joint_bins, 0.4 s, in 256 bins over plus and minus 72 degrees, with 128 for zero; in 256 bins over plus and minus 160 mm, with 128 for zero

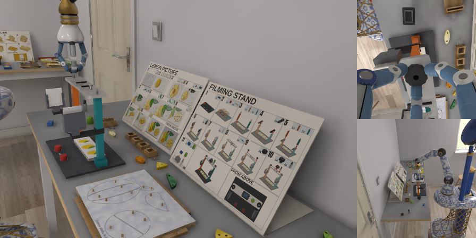R joints 24 12 -2 110 1 58 13, 420 -174 279, 0 1 -100, 77 -64 0, 28, tips 0 -23 146, 19 11 146, -19 11 146. Torso joints 589. Base. Camera 167 -1270 476, 51 79 -33, 85 -53 4

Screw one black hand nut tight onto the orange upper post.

128 129 128 129 128 126 128 24 128 128 128 128 128 128 128 128 128 128 128 128 128
